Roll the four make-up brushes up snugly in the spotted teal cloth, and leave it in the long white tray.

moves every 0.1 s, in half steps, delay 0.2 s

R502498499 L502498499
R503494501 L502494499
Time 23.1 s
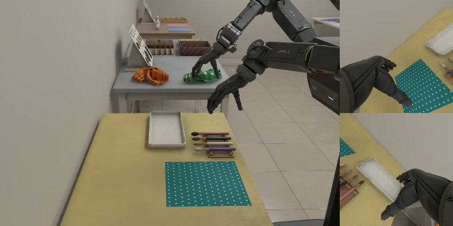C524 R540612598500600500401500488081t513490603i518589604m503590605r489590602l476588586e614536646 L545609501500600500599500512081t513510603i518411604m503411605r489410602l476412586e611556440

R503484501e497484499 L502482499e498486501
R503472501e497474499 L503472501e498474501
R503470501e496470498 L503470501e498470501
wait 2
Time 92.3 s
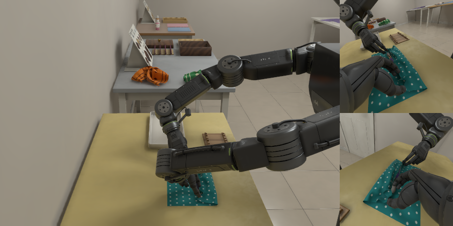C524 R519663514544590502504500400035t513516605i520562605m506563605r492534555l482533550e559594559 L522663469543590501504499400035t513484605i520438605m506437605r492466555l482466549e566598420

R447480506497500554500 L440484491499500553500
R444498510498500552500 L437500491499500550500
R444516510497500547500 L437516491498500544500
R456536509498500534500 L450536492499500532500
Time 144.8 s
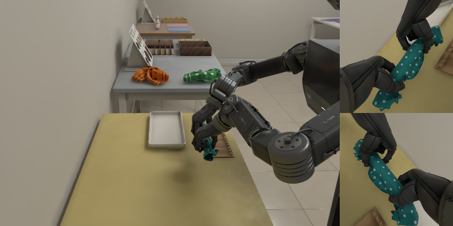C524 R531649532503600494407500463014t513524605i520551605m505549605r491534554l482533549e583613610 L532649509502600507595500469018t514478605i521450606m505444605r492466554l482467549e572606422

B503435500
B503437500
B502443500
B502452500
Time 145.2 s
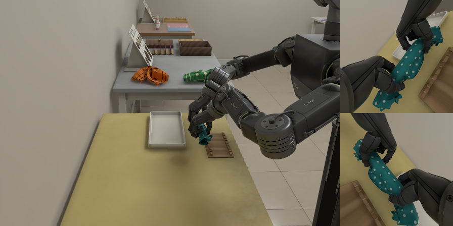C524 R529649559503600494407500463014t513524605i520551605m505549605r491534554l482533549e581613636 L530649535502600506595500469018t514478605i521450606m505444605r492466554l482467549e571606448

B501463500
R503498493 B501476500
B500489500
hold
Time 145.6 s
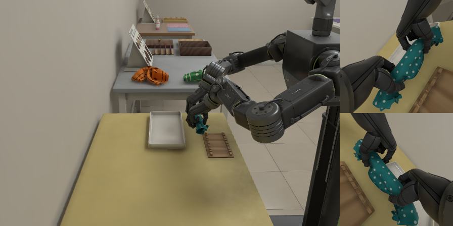C524 R528649578503600493407500463014t513524605i520551605m505549605r491534554l482533549e580613656 L529649554502600506595500469018t514478605i521450606m505444605r492466554l482467549e570606468

hold
hold
hold
hold
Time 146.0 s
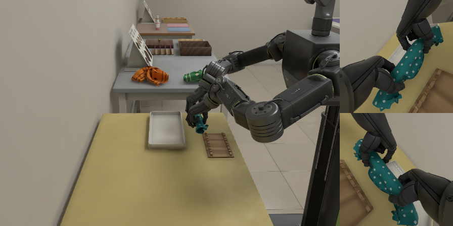C524 R528649578503600494407500463014t513524605i520552605m505549605r491534554l482533549e580613659 L529649555502600507595500469018t514478605i521450606m505444605r492466554l482467549e570606471

hold
hold
hold
hold
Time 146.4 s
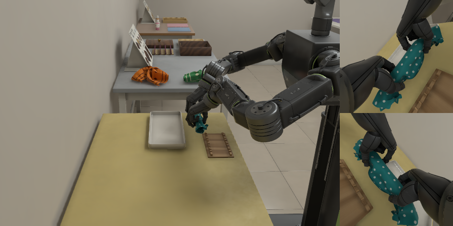C524 R528649579503600494407500463014t513524605i520551605m505549605r491534554l482533549e580613659 L529649555502600506595500469018t514478605i521450606m505444605r492466554l482467549e569606471

hold
hold
hold
hold
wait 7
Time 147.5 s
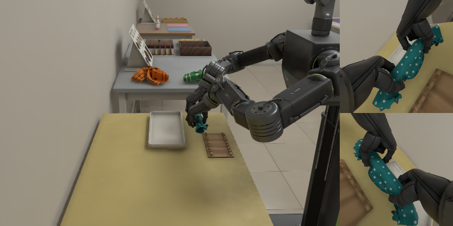C524 R528649579503600494407500463014t513524605i520551605m505549605r491534554l482533549e580613659 L529649555502600506595500469018t514478605i521450606m505444605r492466554l482467549e569606471

hold
hold
hold
hold
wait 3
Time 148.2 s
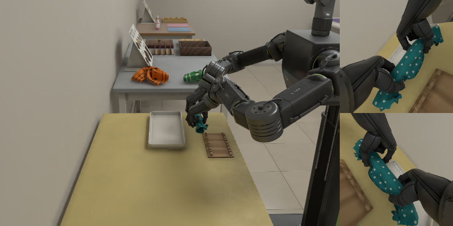C524 R528649579503600494407500463014t513524605i520551605m505549605r491534554l482533549e580613659 L529649555502600506595500469018t514478605i521450606m505444605r492466554l482467549e569606471

hold
hold
hold
hold
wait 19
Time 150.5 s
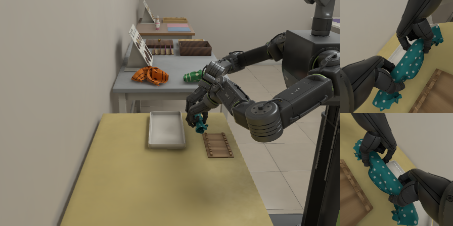C524 R528649579503600494407500463014t513524605i520551605m505549605r491534554l482533549e580613659 L529649555502600506595500469018t514478605i521450606m505444605r492466554l482467549e569606471

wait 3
R478498514 L478498514e483480518
R453498530 L453498530e470472538
R426498548 L426498548e461472561
R411498558 L410498556
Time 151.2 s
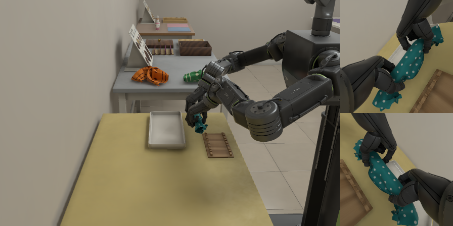C524 R527649580503600494407500463014t513524605i520551605m505549605r491534554l482533549e580613659 L527649556502600506595500469018t514478605i521450606m505444605r492466554l482467549e569606471

R402498561 L403496560
R402498561 L402496561
R402496561 L402496561
R404500562 L403502560
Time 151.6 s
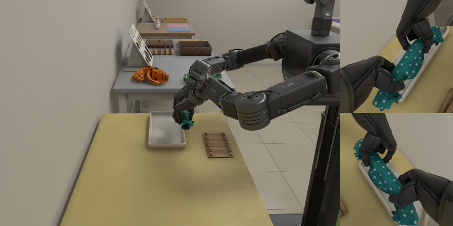C524 R511649589504600494407501462014t513524605i520551605m505549605r491534554l482533549e579609660 L512649566503600506595499469018t514478605i521450606m505444605r492466554l482467549e562602485

R416516554 L417518552
R433536544 L435536542
R458554527 L458554527
R480564513 L478562514
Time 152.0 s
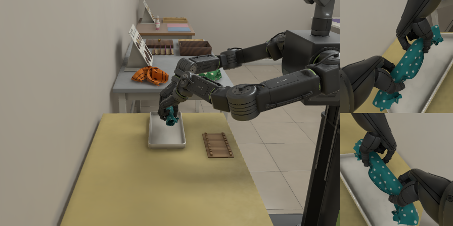C524 R497651598504600493407501462014t513524605i520551605m505549605r491534554l482533549e576608658 L498651574503600506595499469018t514478605i521450606m505444605r492466554l482467549e559602500

R495564503t500502500 L493564504
R500560500 L500560500
R502552499 L503556498
R502544499i500499500 L503546498
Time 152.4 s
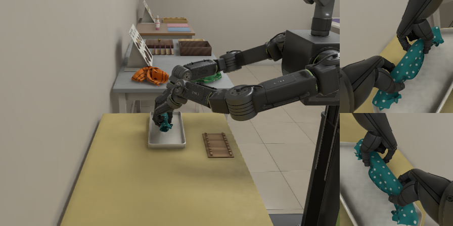C524 R494659600503600493407501462013t513524605i520551605m505549605r491534554l482533549e576611656 L495659576503600506595499469018t514478605i521450606m505444605r492466554l482467549e560605505

R503530498 L503530498
hold
hold
hold
